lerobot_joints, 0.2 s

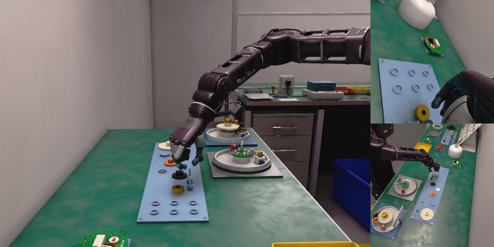R joints 93 37 -112 93 88 -32 4, 546 -58 62, 0 0 -100, 61 80 0, 9, tips 15 24 91, 14 55 92, 5 36 62, -9 34 55, -18 33 50. Torso joints 600. Base. Camera 446 591 332, 16 -96 -24, -99 -16 -1
{"j1.pos": 92.6, "j2.pos": 36.8, "j3.pos": -112.1, "j4.pos": 92.6, "j5.pos": 88.2, "j6.pos": -32.5, "j7.pos": 4.4, "grip.pos": 11, "thumb_x.pos": 14.5, "thumb_y.pos": 24.1, "thumb_z.pos": 90.6, "index_x.pos": 14.4, "index_y.pos": 55.4, "index_z.pos": 91.7, "middle_x.pos": 4.8, "middle_y.pos": 36.5, "middle_z.pos": 62.0, "ring_x.pos": -8.7, "ring_y.pos": 33.8, "ring_z.pos": 55.1, "little_x.pos": -18.0, "little_y.pos": 32.6, "little_z.pos": 49.8, "t1.pos": 599.7, "forward.pos": 0.0, "left.pos": 0.0, "turn_left.pos": 0.0}

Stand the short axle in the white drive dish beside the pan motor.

{"j1.pos": 91.7, "j2.pos": 36.9, "j3.pos": -112.1, "j4.pos": 92.2, "j5.pos": 88.5, "j6.pos": -32.0, "j7.pos": 3.1, "grip.pos": 12, "thumb_x.pos": 14.5, "thumb_y.pos": 24.1, "thumb_z.pos": 90.6, "index_x.pos": 14.4, "index_y.pos": 54.8, "index_z.pos": 91.6, "middle_x.pos": 4.7, "middle_y.pos": 36.6, "middle_z.pos": 62.3, "ring_x.pos": -8.8, "ring_y.pos": 33.8, "ring_z.pos": 55.3, "little_x.pos": -17.7, "little_y.pos": 32.6, "little_z.pos": 49.8, "t1.pos": 599.6, "forward.pos": 0.0, "left.pos": 0.0, "turn_left.pos": 0.0}
